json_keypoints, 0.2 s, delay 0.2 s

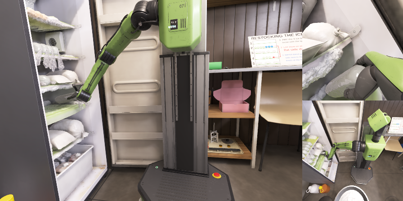R -72 -791 720, 0 -96 -29, -99 -4 13, 40, tips 16 20 124, 21 75 125, 4 73 126, -12 67 122. Base. Camera 837 92 882, -94 -30 -19, -29 95 -5
{"arm": {"points": [-71.9, -675.7, 754.4, -42.4, -789.6, 716.2, -101.6, -791.8, 723.8], "thumb": [16.1, 19.6, 124.1], "index": [21.2, 75.0, 125.4], "middle": [4.4, 73.4, 125.6], "ring": [-12.4, 67.1, 121.5]}, "base": [0.0, 0.0, 0.000]}

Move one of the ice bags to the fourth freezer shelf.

{"arm": {"points": [-73.4, -694.4, 737.2, -50.5, -807.7, 698.1, -95.1, -808.7, 700.5], "thumb": [20.6, 55.8, 112.0], "index": [20.4, 53.0, 119.4], "middle": [4.8, 61.5, 123.0], "ring": [-12.4, 65.8, 120.2]}}
